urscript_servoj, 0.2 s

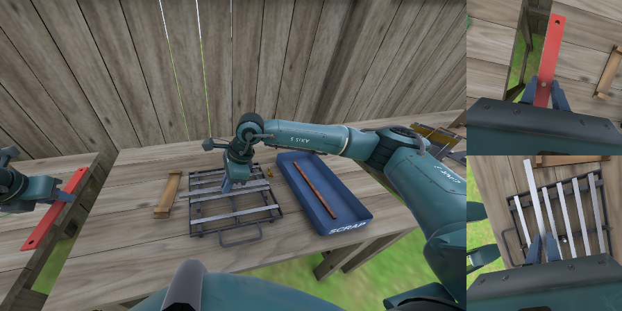R joints 77 37 -81 107 -93 77 -20, 434 -66 123, 1 31 -95, 100 -4 0, 12. L joints 66 78 -69 111 -109 68 34, 480 386 136, 42 -1 -91, -1 -100 0, 28. Torso joints 384. Base. Head -13 40. Camera 113 -18 522, 75 -17 -64, -22 -98 0
servoj([1.3502, 0.6534, -1.4220, 1.8677, -1.6316, 1.3396, -0.3431]) # right
rq_move(228) # right
servoj([1.1435, 1.3639, -1.2011, 1.9322, -1.8988, 1.1869, 0.5880]) # left
rq_move(191) # left
set_torso([0.384])
set_base([0.000, 0.000, 0.0000])
set_head([-0.2199, 0.6998])

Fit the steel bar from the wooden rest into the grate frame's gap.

servoj([1.3083, 0.7260, -1.4339, 1.9192, -1.6500, 1.3120, -0.3896]) # right
rq_move(255) # right
servoj([1.1448, 1.3654, -1.1996, 1.9351, -1.8989, 1.1888, 0.5893]) # left
rq_move(255) # left
